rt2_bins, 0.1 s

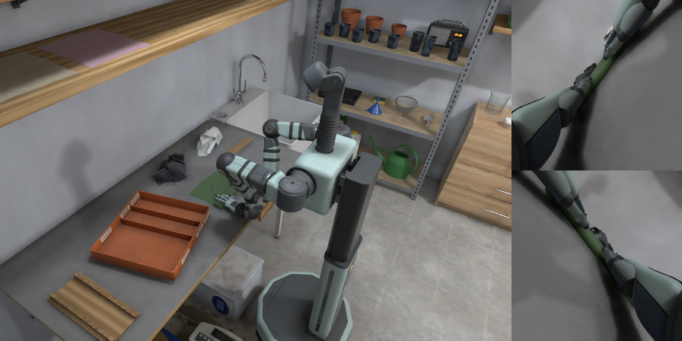R 447 -70 815, 44 8 -90, 88 17 45, 25, tips 47 87 62, 23 121 81, 4 129 86, -15 121 82. L 443 66 815, 42 -10 -90, -88 19 -43, 24, tips 47 -88 62, 23 -119 83, 3 -129 86, -15 -122 81. Base. Camera -281 1060 2039, 40 -67 -62, -85 -53 3

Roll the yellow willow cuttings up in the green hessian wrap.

0 131 128 128 128 128 128 175 127 128 128 128 128 128 128 128 128 128 128 128 131 128 128 128 128 128 179 128 128 128 128 128 128 128 128 128 128 128 128 128 128 128
